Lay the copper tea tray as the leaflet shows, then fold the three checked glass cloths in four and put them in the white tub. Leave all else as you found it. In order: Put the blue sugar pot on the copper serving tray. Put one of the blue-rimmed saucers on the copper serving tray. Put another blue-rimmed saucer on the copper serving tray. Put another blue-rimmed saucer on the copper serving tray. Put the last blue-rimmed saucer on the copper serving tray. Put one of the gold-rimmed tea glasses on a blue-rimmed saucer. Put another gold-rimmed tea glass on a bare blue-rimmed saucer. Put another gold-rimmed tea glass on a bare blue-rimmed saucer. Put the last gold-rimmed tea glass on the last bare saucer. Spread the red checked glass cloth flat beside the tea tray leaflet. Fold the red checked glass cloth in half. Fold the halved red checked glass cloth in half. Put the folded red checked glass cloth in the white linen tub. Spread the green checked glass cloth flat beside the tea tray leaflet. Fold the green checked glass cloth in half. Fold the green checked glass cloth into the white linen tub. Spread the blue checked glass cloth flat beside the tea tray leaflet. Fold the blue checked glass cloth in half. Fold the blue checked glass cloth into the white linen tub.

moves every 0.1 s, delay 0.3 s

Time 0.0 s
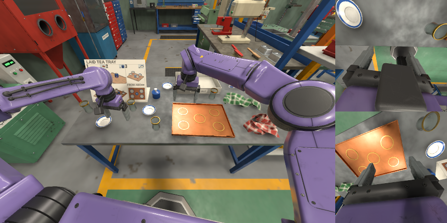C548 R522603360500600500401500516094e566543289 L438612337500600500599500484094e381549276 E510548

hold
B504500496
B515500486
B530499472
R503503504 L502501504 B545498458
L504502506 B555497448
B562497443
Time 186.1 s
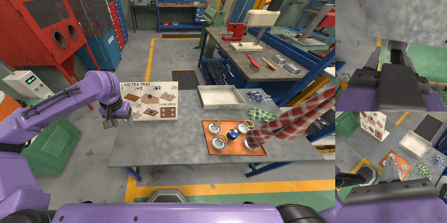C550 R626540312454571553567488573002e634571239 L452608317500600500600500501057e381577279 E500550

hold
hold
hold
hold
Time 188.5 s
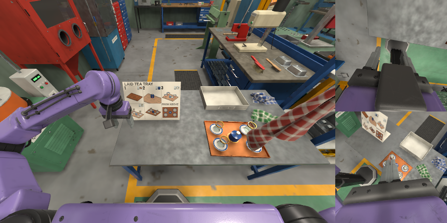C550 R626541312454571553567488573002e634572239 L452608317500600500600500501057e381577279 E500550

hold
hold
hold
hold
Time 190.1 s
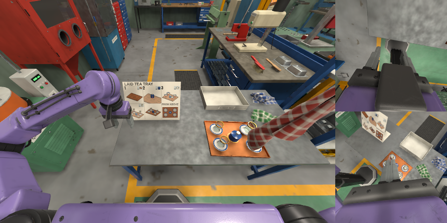C550 R626541312454571553567488573002e634572239 L452608317500600500600500501057e381577279 E500550

R463499498500495500500 L503507507508514494500
R456500498500494500500 L503508508510516493500
R450500497500493500500 L504509509511518492500
R447500497500492501500 L505509510512519492500
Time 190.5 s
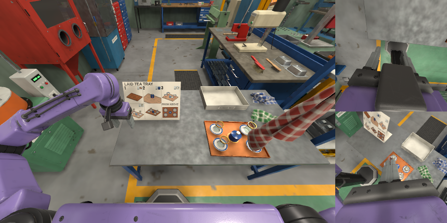C550 R621541312453571552565488575002e634572239 L452609318503600504600498494057e380579278 E500550

R445500497501492501500 L505510510512520492500
R445500498501492501500 L506510510513521492500e488508479
R445500497500492500500 L506510510513521491500e488503477
R445499497500492500500 L506509510513521491500e487498476
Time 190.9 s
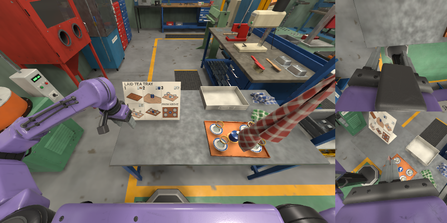C550 R607541311450571549560488579002e634572239 L454612320512598513597492476057e378584274 E500550

R445499497500492500500 L505509510513521491500e487496475
R446500499500492501500 L505509509513521491500
R447501501501492501500 L506509509513521491500
R449502504501493501500 L506509509513521491500e491496479
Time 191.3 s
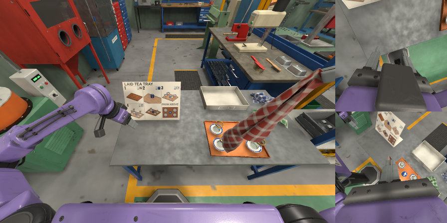C550 R591541310446571545554488583002e634571240 L456615323524595521588488455057e375586268 E500550

R451502507501493501500 L506508509513520492500
R453502511500494502500 L505508509513520492500
R454503514501494502500 L505508508513520491500
R456503517501494502500 L506509508513521491500
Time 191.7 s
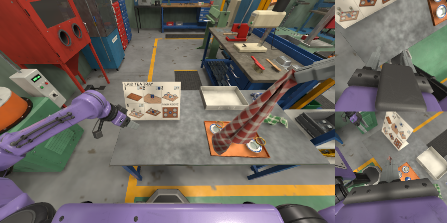C550 R575541310443571541547487587002e634567242 L457618326538589527575488435057e371586261 E500550

R457504519501494502500 L506509507513520491500
R459504520501494502500 L508508506512519490500
R459504521501494502500 L508508505512517489500
R459504521501494502500 L511507503512514486500
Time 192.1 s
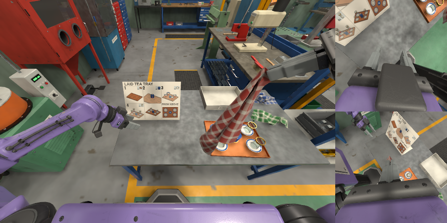C550 R561542314440570538542487590002e632562246 L459620329551581528559491420057e370585257 E500550

R459504521501494502500 L512507502512512484500
R459504521501495502500 L514506499511509482500
R459504521501495502500 L515505498510506480500
R459504520501495502500 L517504496510504478500
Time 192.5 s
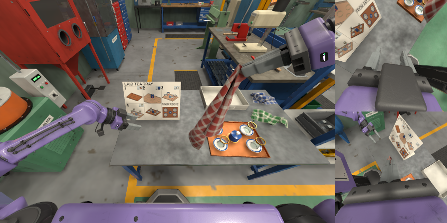C550 R548543319436569535536487592002e629556252 L462622330564572527542496409057e369586254 E500550

R459504521501494503500 L518503496509502477500
R459504521502494503500 L518503495509501477500
R459504521502494502500 L517503495509500477500
R461503519502495502500 L515504495508500478500
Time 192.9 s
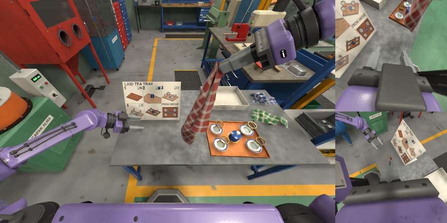C550 R536544326433568531532488594002e625550259 L466624330579554528534499406057e368587251 E500550

R464503517501495502500 L514504496508500479500e504521498
R469503515 L512503496507500482500e505520500
R475502513501497501500 L510502497506500485500e505518500
R481502510501497501500 L508501498505500489500e504514501
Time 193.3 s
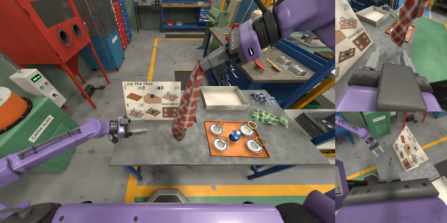C550 R525545331430566528527487595002e619545267 L471625328589534530533499405057e369590249 E500550

R487501507 L506500498503500492500e503511500
R492501504 L503500499502500495500e502506501
hold
hold
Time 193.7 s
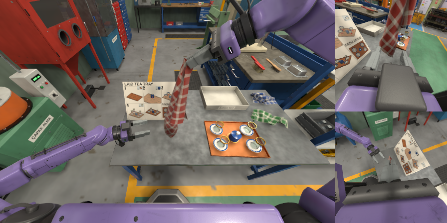C550 R515546336428565526523487596002e615543272 L475626327594514532532500405057e370596249 E500550

hold
hold
hold
hold
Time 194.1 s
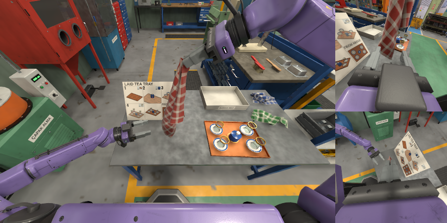C550 R513546337428564525522486597002e613543274 L476626327594509532532500405057e370597249 E500550

hold
hold
hold
hold
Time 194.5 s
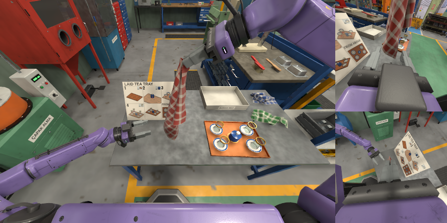C550 R513546337428564525522486597002e613543274 L476626327594509532532500405057e370597249 E500550

hold
hold
hold
hold
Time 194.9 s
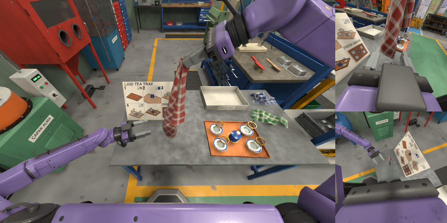C550 R513546337428564525522486597002e613543274 L476626327594509532532500405057e370597249 E500550

hold
hold
hold
hold
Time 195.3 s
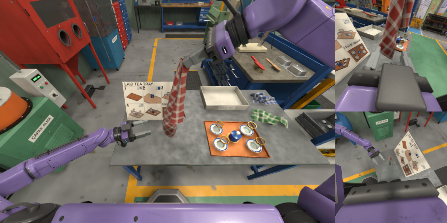C550 R513546337428564525522486597002e613543274 L476626327594509532532500405057e370597249 E500550

hold
hold
hold
hold
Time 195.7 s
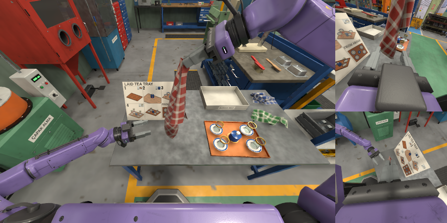C550 R513546337428564525522486597002e613543274 L476626327594509532532500405057e370597249 E500550

hold
hold
hold
hold
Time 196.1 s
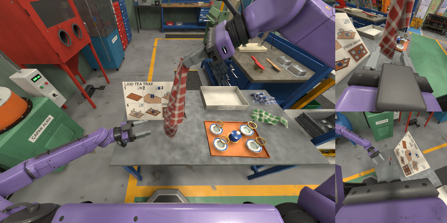C550 R513546337428564525522486597002e613543274 L476626327594509532532500405057e370597249 E500550

hold
hold
hold
hold
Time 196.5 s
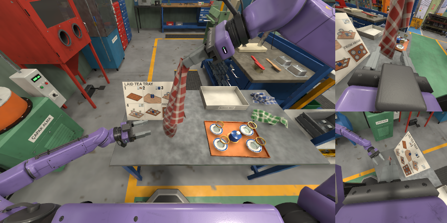C550 R513546337428564525522486597002e613543274 L476626327594509532532500405057e370597249 E500550

hold
hold
hold
hold
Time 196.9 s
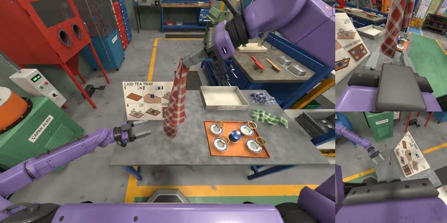C550 R513546337428564525522486597002e613543274 L476626327594509532532500405057e370597249 E500550

R500500500500501500500 L502500500
R501500501500503500500 L503500499500499500497
R502499502500506500500 L505500499500498500500
R504499502500509500500 L507500498500497500500
R505499503500512500500 L509500498500496500500
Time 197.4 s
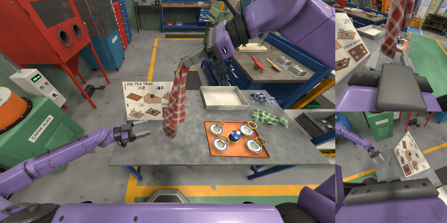C550 R513546337428564526522486597002e613543274 L476626327594509532532500405057e370597249 E500550

R506500504500514500500 L511500498500495500500
R507499505500517500500 L514500498500494500500
R508500506500520500500 L515501498500493500500
R509499507500522500500 L516501498500493500500
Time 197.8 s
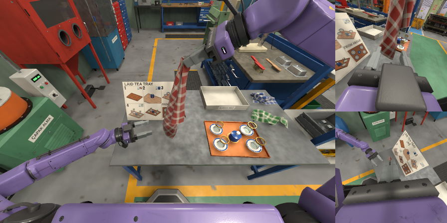C550 R514546338430564531529486595002e614542272 L478626327593509534535500406054e371598249 E500550

R509500507500522500500 L517501497500493500500
R509500507500523500500 L517501497500492500500
R509500506501523500500 L517501497500492500497
R510499506501523500500 L517501497500492500500
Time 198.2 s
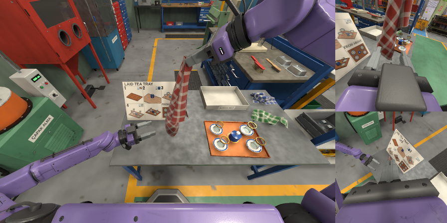C550 R516546339437565543546487588002e615540269 L482626326591509540540500409054e371601249 E500550

R510499506501523500500 L517501497500492500500
R511499506500522500500 L517501497500492500500
R511500506500522500500e492488496 L517501497500492500500
R511500505500523500500 L516501497500493500500
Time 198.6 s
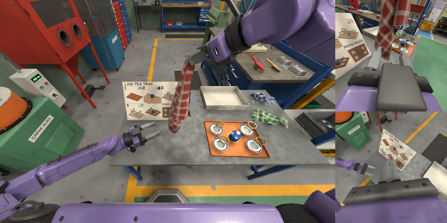C550 R519547342449564557565486574002e614536266 L487627325588509547548500412051e374606249 E500550

R511500505500523500500 L516501497500493500500
R511499505500523500500 L516500497500493500500
R510499504500523500500 L517501497500492500500
R511499504500523500500 L517501497500492500500
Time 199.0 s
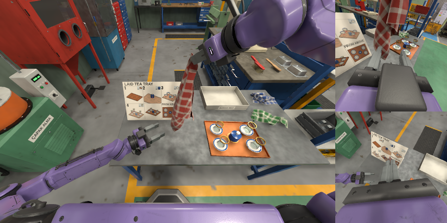C550 R522546343463564567580486558002e612533265 L492627325584509554555500416051e377613248 E500550

R511500504501523500500e484484499 L517501497500492500497
R512500504500523500500e483486501 L516501497500492500500
R511500504500523500500e483488504 L516501497500492500500
R511500504500522500500 L516501497500492500500e524527491
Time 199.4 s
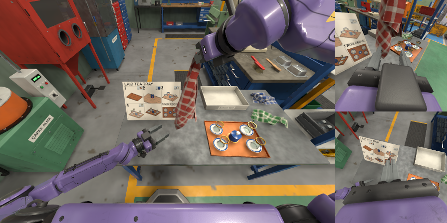C550 R525546345479564574592487537002e608528263 L497628324579509561561500421051e382620248 E500550

R511499503500522500500 L516501497500492500500e526526491
R511500503501523500500 L516501497500493500500e527525490
R511499502500523500500e478486503 L516501497500493500500e527523491
R511500502500523500500e477487504 L517501496500493500500e527521492
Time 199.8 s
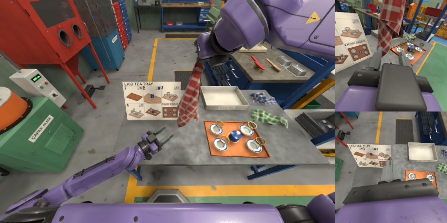C550 R529546346497565576598487515002e603524264 L502628323574509567567500426048e388628246 E500550

R510500502500522500500e476488504 L516501497500492500500e526519495
R510500502500521499500e476488503 L516501497500492500500e524517497
R510500501500520499500 L514500497500493500500
R508499501500517499500 L512500497500494500500
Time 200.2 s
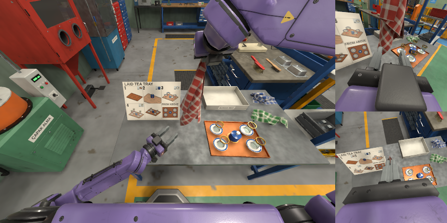C550 R532546347515565575599487492002e597520265 L507628322569508572572500431048e396635243 E500550

R507499500501514500500 L510500497500495500500
R505500500501511500500 L508501498
R504500500500508500500
R502500500500505500500 L504500499500499500500
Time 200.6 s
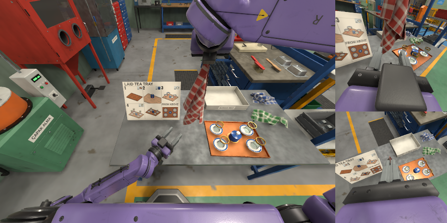C550 R535546348530564570595486472002e590516265 L511628321563508577577500437048e403640242 E500550

hold
hold
hold
hold
